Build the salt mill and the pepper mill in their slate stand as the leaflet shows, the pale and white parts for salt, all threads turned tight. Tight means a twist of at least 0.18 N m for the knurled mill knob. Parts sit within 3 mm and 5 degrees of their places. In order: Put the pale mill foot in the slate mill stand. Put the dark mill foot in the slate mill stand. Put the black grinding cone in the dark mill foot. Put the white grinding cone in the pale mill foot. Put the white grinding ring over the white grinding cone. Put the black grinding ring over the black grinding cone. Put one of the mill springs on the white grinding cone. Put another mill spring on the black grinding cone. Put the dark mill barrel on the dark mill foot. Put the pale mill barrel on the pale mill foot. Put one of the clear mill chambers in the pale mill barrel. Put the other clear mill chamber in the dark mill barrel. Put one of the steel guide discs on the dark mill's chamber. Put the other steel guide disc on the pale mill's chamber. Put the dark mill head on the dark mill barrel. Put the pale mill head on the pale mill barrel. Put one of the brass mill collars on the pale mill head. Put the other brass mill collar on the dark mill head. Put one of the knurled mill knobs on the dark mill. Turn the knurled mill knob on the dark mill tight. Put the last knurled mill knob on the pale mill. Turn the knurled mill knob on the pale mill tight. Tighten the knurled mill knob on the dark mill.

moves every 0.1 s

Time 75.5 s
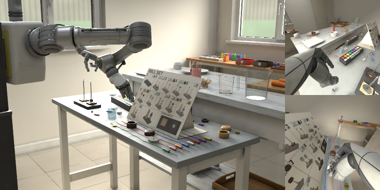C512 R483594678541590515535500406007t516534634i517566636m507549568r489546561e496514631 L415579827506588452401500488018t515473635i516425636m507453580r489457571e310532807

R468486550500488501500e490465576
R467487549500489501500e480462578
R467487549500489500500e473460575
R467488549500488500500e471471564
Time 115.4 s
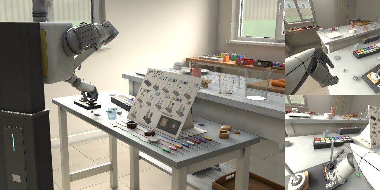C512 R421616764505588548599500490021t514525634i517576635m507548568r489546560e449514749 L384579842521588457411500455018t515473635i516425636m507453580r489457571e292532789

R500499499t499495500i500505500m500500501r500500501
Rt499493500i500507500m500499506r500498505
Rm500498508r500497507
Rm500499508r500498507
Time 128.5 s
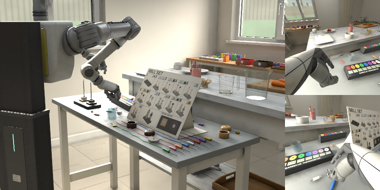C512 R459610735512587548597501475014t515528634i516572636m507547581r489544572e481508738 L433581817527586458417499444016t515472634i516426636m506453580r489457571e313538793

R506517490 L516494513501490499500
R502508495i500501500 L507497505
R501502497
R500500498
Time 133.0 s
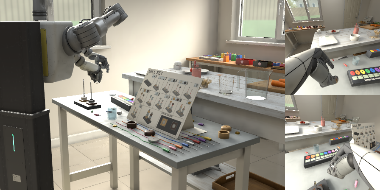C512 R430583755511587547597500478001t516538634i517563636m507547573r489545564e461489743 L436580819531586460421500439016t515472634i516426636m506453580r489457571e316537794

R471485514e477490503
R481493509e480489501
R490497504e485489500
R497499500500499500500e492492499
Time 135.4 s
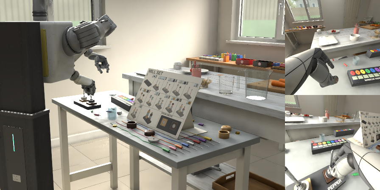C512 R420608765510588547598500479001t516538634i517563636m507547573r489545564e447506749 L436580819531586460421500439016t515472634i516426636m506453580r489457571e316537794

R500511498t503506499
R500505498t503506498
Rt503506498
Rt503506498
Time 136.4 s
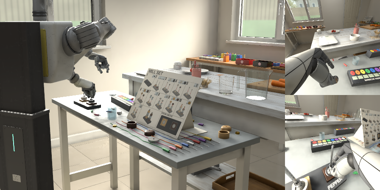C512 R420611764510588547598500479001t516538635i517563636m507547573r489545564e446509749 L436580819531586460421500439016t515472634i516426636m506453580r489457571e316537794

hold
Rt500499500
Rt500499500i500501500
Rt499497500i499503500
Rt499494499i499507499m500500502r500499502
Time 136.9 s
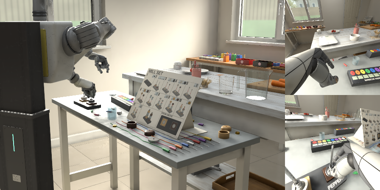C512 R420611765510588547598500479005t516535635i517565636m507547573r489545564e446509749 L436581819531586460421500439016t515472634i516426636m506453580r489457571e316537794

Rt499493499i499508499m500499504r500499504
Rr500499505
Rm500499503r500500504
Rm500500502r500500503
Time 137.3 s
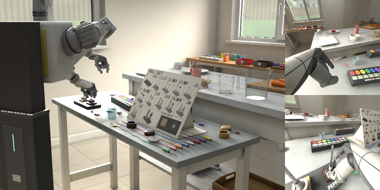C512 R420611765510588547598500479014t515528634i516573635m507546577r489543570e446509749 L436580819531586460421500439016t515472634i516426636m506453580r489457571e316537794

R500498498m500500502
R500489494m500501502
R499480490501501500500t499497500i500503500
R499478487500504500500t499494500i500506500
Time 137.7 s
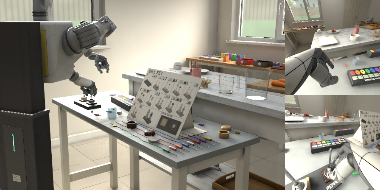C512 R420607763510587548598501479016t515528634i516574635m507547579r489543571e446506749 L436581820531586460421500439016t515472634i516426636m506453580r489457571e316537794

R500481486500508500500t498491500i500509500
R504486485500513499500t498490500i500510500
R510492483500517499500t498489500i500510500
R515495479500518500500
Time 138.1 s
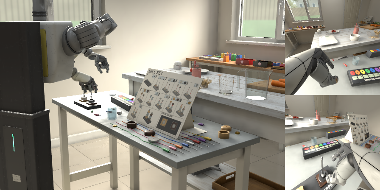C512 R422601756519587545593500462034t513516634i516586635m507547580r489543571e448504748 L436580819531586460421500439016t515472634i516426636m506453580r489457571e316537794

R519497475500518500500
R524497470500519500500
R527498466500519500500
R530499464500519500500
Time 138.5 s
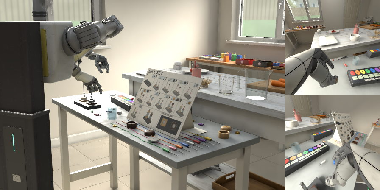C512 R432600745530587539579500439040t512511634i516589635m507547580r489543571e458506747 L436580819531586460421500439016t515472634i516426636m506453580r489457571e316537794

R532500463500519500500e533505490
R534501462500519500500e535503488
R534502461499518500500
R534503460499518500500
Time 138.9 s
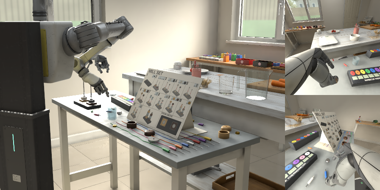C512 R444600731538587531562501422040t512511634i516589635m507547580r489543571e473508742 L436580820531586460421500439016t515472634i516426636m506453580r489457571e316537794

R535505460499518499500
R535506460500518499500
R534507460500517500500
R532507459500517500500
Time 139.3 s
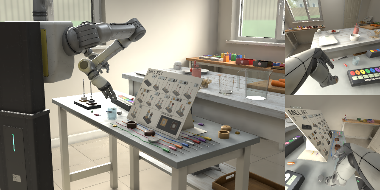C512 R461603711545587519538501407040t512511634i516589635m507547580r489543571e490511732 L436581819531586460421500439016t515472634i516426636m506453580r489457571e316537794

R530508458499517500500
R528508457499517500500
R526508456500517500500
R522507454500517500500e533502463
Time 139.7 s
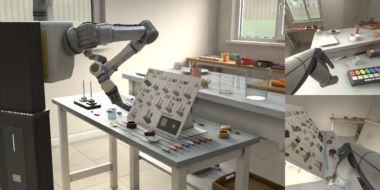C512 R473606693549587507514501401040t512511634i516589635m507547580r489543571e507514718 L436580819531587460421500439016t515472634i516426636m506453580r489457571e316537794

R519507452499517500500
R516506451499518499500
R513506453500518500500e529507451
R509508462500516500500e527510451
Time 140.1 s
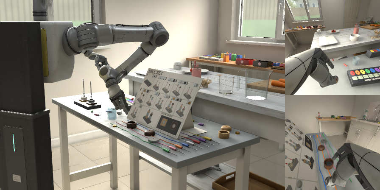C512 R480609673549587494488500401040t512511634i516589635m507547580r489543571e520515699 L436580819531587460421500439016t515472634i516426636m506453580r489457571e316537794

R505509472500513500500e518508463
R502506484499508500500e509506479
R500502494499504500500e505500491
R499500498
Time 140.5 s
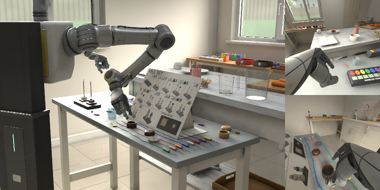C512 R482612664548587487475500403040t512511634i516589635m507547580r489543571e525518688 L436581819530587460421500439016t515472634i516426636m506453580r489457571e316538794

R499499499
hold
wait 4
R499500500
hold
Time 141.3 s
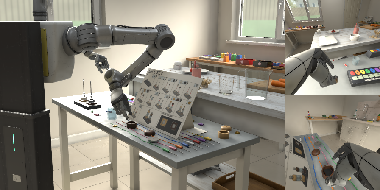C512 R482613664548587487475500403040t512511634i516589635m507547580r489543571e525518688 L436580819530587460421500439016t515472634i516426636m506453580r489457571e316537794

hold
hold
R503505497
R507512496
R508517496
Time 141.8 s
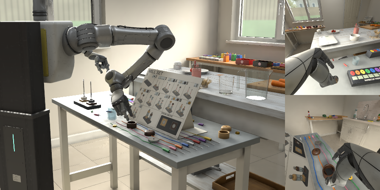C512 R483614664548587487475500403040t512511634i516589635m507547580r489543571e525519687 L436580819531587460421500439016t515472634i516426636m506453580r489457571e316537794

R505518497
R502516498
R500513499
R499507499
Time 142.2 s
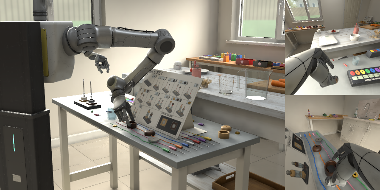C512 R485622663548587487475499403040t512511634i516589635m507547580r489543571e525524688 L436580819530587460421500439016t515472634i516426636m506453580r489457571e316537794

hold
hold
Rt500502500i500497500
Rt501505500i500494500
Rt501508500i500491500
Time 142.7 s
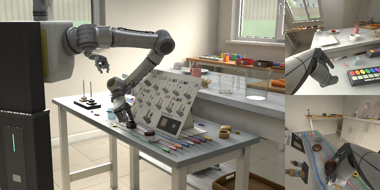C512 R485623663548587487475500403038t512512634i516588635m507547580r489543571e525525688 L436580819530587460421500439016t515472634i516426636m506453580r489457571e316537794

Rt501509500i500495500
Rt501508500i500496500
Rt499498500
Rt499505499i501488499m500500498r500500498
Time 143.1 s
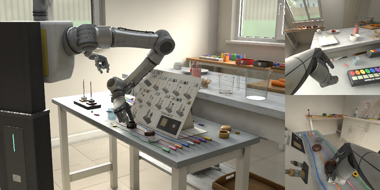C512 R485623663548587487475500403029t513519634i516582635m507547580r489543571e525525688 L436580819530587460421500439016t515472634i516426636m506453580r489457571e316537794

Rt500514497i502481496m500500496r500500497
Rt501519496i502481496r500500497
Rt502523495i503479495m500500497r500500497
Rt502523495m500500497r500500497
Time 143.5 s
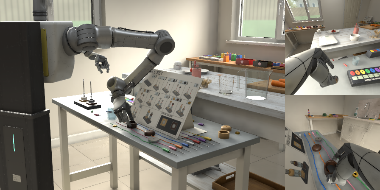C512 R485623663548587487475500403027t513519634i517578635m507547576r489543567e525525688 L436580819530587460421500439016t515472634i516426636m506453580r489457571e316537794

Rt501522496m500500497r500500497
Rt502521496m500500497r500501497
R499497500t501522496m500500497r500501497
R499489500t502522496m500500497r500501497
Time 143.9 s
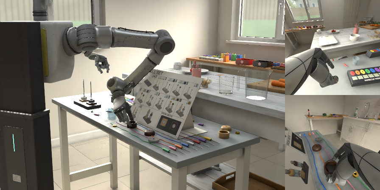C512 R485623663548587487475500403027t513519634i517578635m507547572r489544563e525524688 L436580819530587460421500439016t515472634i516426636m506453580r489457571e316537794

R499479501501499500500t502522496m500500497
R496475510500493500500t502522496m500501498r500501498
R492475523500487499500t502522496m500501498e488487529 Le502502500
R487476535500484499500t502522496m500501499r500502499e481488543
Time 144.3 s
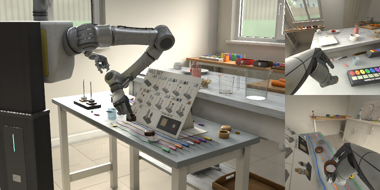C512 R484615666548587491481500402027t513519634i517579635m507548569r489545561e523518692 L436580819530587460421500439016t515472634i516426636m506453580r489457571e316538794

R484476543500483500500t502522496
R482477545500484500500t502522496
R480479544500485499500t502522496
R478480543500485499500t502522496
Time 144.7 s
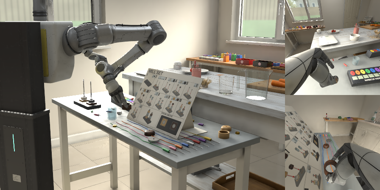C512 R478605685549587502505500400028t513519634i517579635m507548568r489547560e513513709 L436581819530587460421500439016t515472634i516426636m506453580r489457571e316538794

R476481543500485500500t502522496
R473483542500485500500t502522496
R470484541501485500500t502522496
R467484539501486500500t502522496
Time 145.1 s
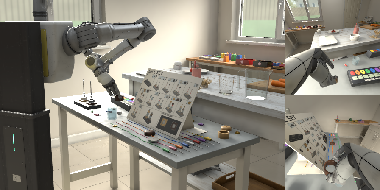C512 R466596706547587514529500404028t513519634i517579635m507548568r489547560e500509725 L436581819530587460421500439016t515472634i516426636m506453580r489457571e316538794

R466484537500486500500t503522496e460488530
R465485536500485500500
R464485536501485500500e457484525
R464485535501486500500e453475522
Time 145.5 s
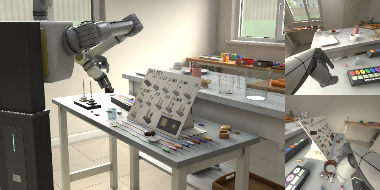C512 R451590722543587523548499412028t513519634i517579635m507548568r489547560e482503737 L436581819531587460421500439016t515472634i516426636m506453580r489457571e316537794

R465485535501486500500e456474517
R465484535501486500500e460481513
R465484536501485501500e460477509
R466484536501485501500e458472506
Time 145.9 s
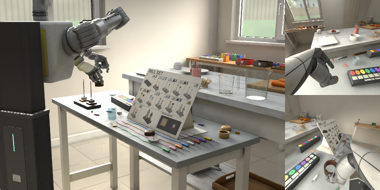C512 R435584739538587532565500424028t513519634i517579635m507548568r489547560e463493743 L436580820531586460421500439016t515472634i516426636m506453580r489457571e316538794

R467485535501484500500e462478504
R468486534501483500500
R471489532500482500500
R480494524500483501500
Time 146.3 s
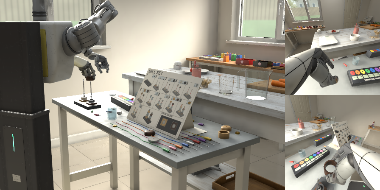C512 R421578754529587540581499442028t513519634i517579635m507548568r489547560e448486744 L436580819531586460421500439016t515472634i516426636m506453580r489457571e316538794

R489498514501485501500
R495500506501489500500
R498500501501494500500
hold
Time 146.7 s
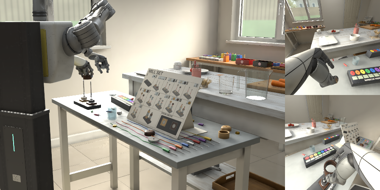C512 R417578758522587544590499456028t513519634i517579635m507548568r489547560e445484744 L436580819531587460421500439016t515472634i516426636m506453580r489457571e316538794

R500499499
hold
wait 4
R502500498
hold
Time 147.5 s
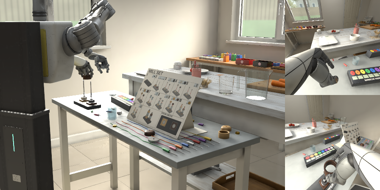C512 R417578759522587544590500456028t513519634i517579635m507548568r489547560e446484744 L436580819531586460421500439016t515472634i516426636m506453580r489457571e316538794

hold
R501499498
hold
R501499499
R504500506
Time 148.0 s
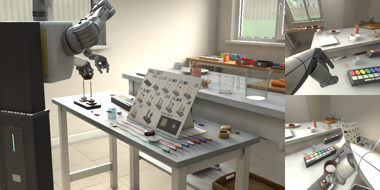C512 R417578758522587544590500456028t513519634i517579635m507548568r489547560e446484744 L436580819531586460421500439016t515472634i516426636m506453580r489457571e316538794

R508502512t505522496i501479495
R509506514t505522496
R508509511t505522496
R505509506t505522496
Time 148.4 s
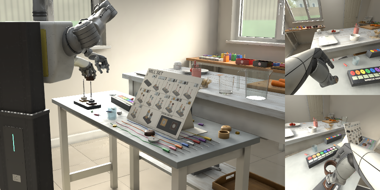C512 R421581765522587544590500456028t513519634i516579635m507548568r489547560e448486745 L436581820531586460421500439016t515472634i516426636m506453580r489457571e316538794

R501509500t505521496
R500509498t505521496
R500511498
R501519499
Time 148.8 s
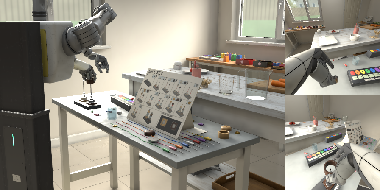C512 R421586765522587544590500456028t513519634i516579635m507548568r489547560e448489746 L436580819531587460421500439016t515472634i516426636m506453580r489457571e316538794

R501528499
R500533498
R500534498
R499535498
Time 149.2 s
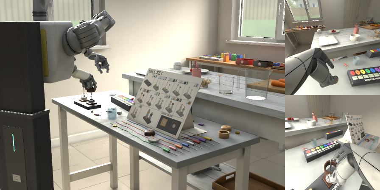C512 R421600765522587544590500456028t513519634i516579635m507548568r489547560e445500748 L436581820531586460421500439016t515472634i516426636m506453580r489457571e316538794

R500534499
R500527498
R501519498
R501513498
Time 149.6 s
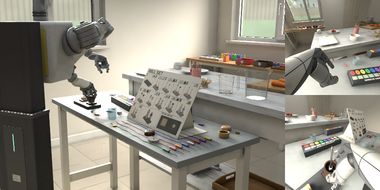C512 R421610764522587544590500456028t513519634i516579635m507548568r489547560e443510749 L436581820531587460421500439016t515472634i516426636m506453580r489457571e316538794

R501510499
R501509499
R501508499
R500505498
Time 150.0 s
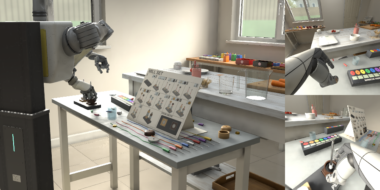C512 R421615765522587544590500456028t513519634i516579635m507548568r489547560e442513750 L436581819531586460421500439016t515472634i516426636m506453580r489457571e316538794

hold
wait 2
Rt502511498i501489498
R500500499t500500499i500499500
Rt500499500i500501500
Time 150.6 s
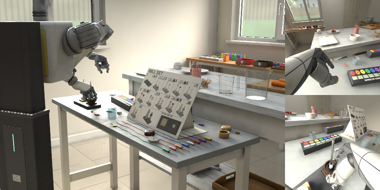C512 R421615765522587544590500456029t513518634i516579635m507548568r489547560e442513750 L436581819531586460421500439016t515472634i516426636m506453580r489457571e316538794

hold
Rt500500501i500501500
R501499499t500499500
Rt499496500i500505500m500500501
Rt499493500i500509500m500499506r500498505
Rt499495500
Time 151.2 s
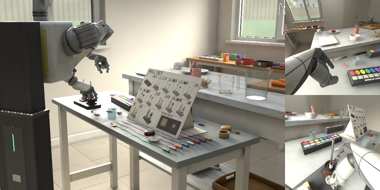C512 R421616765522587544590500456037t512513634i516586635m507548570r489546562e442514750 L436581819531586460421500439016t515472634i516426636m506453580r489457571e316538794

Rt500498500m500500507r500499506
Ri501501500m500500506r500499506
Rm500500505
R499495496r500499503
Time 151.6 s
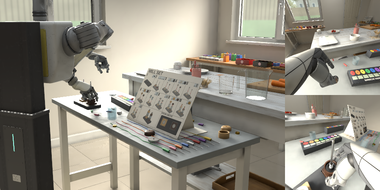C512 R421615765522587544590500456041t512511634i516590635m507547578r489544570e442514750 L436580819531586460421500439016t515472634i516426636m506453580r489457571e316538794

R498486493m500500502r500499502
R496480490
R496480489
R497485492
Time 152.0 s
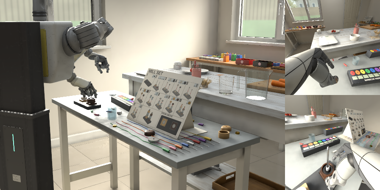C512 R419609761522587544590500456041t512511634i516590635m507547580r489543571e442509749 L436580819531586460421500439016t515472634i516426636m506453580r489457571e316538794

R499492496
hold
hold
R499488494500502500500 L499490502
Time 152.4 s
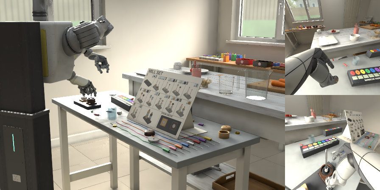C512 R419607761522587544590500456041t512511634i516590635m507547580r489543571e442507749 L436581820531586460421500439016t515472634i516426636m506453580r489457571e316538794

R498474488500503500500 L498480507
R501459483500506500500 L500474517
R507449479500508500500 L502474524
R520445480500510500500 L502480524500501501500
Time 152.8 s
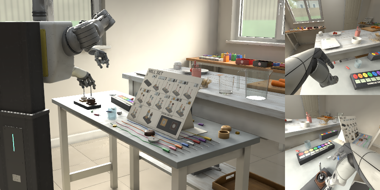C512 R420591754525587543586500449041t512511634i516590635m507547580r489543571e446496747 L436572827531586460421500439016t515472634i516426636m506453580r489457571e319532795

R532446482500512500500e537458483 L501487520
R543452485500512500500 L501494511
R550459488500512500500e545458472
R556466491499512499500e544459467
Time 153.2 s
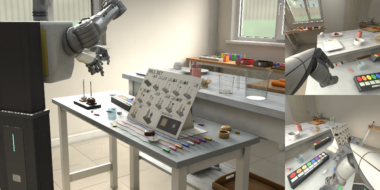C512 R436571748531587538577501436041t512511634i516590635m507547580r489543571e464478738 L436568832530587460420499440016t515472634i516426636m506453580r489457571e322530796

R560471492499512499500e547468464
R563477494500512499500 L500499498
R565481495500512500500
R566485496500512500500
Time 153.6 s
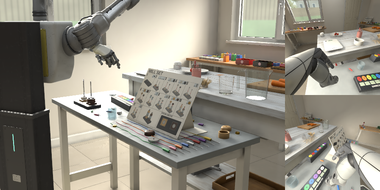C512 R459562746536587533567501425041t512511634i516590635m507547580r489543571e484468722 L436568832530587460420500440016t515472634i516426636m506453580r489457571e322530796

R567488495500511499500
R567492495500511499500e537499461
R567495494500511499500e533501463
R566498492500511499500e530505465
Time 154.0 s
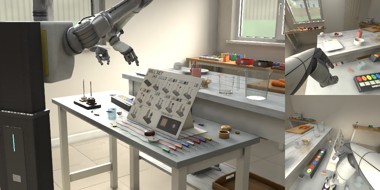C512 R490558744541588526552501415041t512511634i516590635m507547580r489543571e501467704 L436568832530587460420499440016t515472634i516426636m506453580r489457571e322530796

R567501490500511499500e527509468
R566505487500511499500e526514469
R565508484500512499500e525518471
R563512481500512499500e521518474
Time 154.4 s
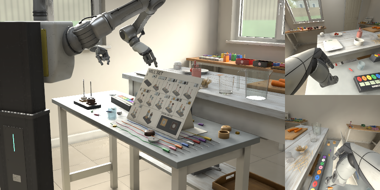C512 R517560738544588518537500407041t512511634i516590635m507547580r489543571e513471689 L436568832530587460420499440016t515472634i516426636m506453580r489457571e322530796

R562515477500512499500e518517477
R558518471500512499500e516517478
R555520467500512499500e515517478
R550523462500511499500e513517478
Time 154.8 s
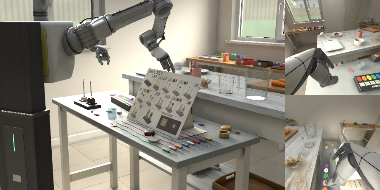C512 R542567727546588510521500402041t512511634i516590635m507547580r489543571e520478678 L436568832530587460420499440016t515472634i516426636m506453580r489457571e322530796

R546524458500511499500e514520476
R541524454500512499500e513521474
R537524451500512499500e513523471
R533523448500511499500e510520470
